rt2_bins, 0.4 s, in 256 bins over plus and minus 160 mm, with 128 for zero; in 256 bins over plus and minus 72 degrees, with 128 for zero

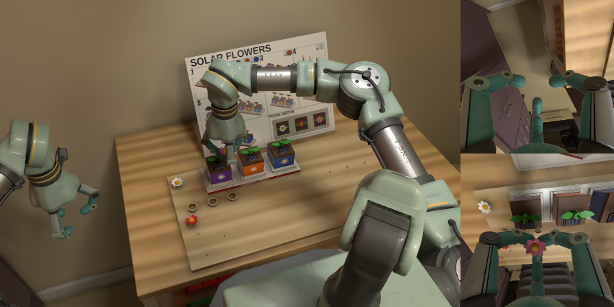R 536 9 127, 0 0 -100, -58 -81 0, 5, tips 0 -14 131, 8 4 131, -8 5 131. L 447 387 146, 0 -1 -100, 30 -95 1, 42, tips 0 29 133, 25 -14 133, -25 -14 133. Base. Camera -115 177 847, 66 -18 -73, -29 -96 -3

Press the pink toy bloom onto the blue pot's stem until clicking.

0 139 61 140 128 128 145 255 128 128 128 128 128 128 128 128 128 128 128 128 128 128 128 180 128 128 128 128 128 128 128 128 128 128 128 128
